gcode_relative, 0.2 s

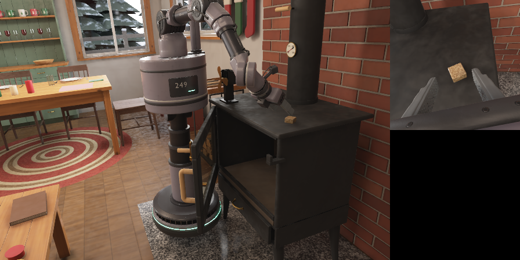R 543 275 924, -20 74 -64, 96 26 1, 65. Camera 1407 -395 1249, -89 31 -35, 35 93 -7

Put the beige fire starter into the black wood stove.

G91 G1 X-1.8 Y19.2 Z-15.7 A0.2 B0.0 C2.0 S64.9
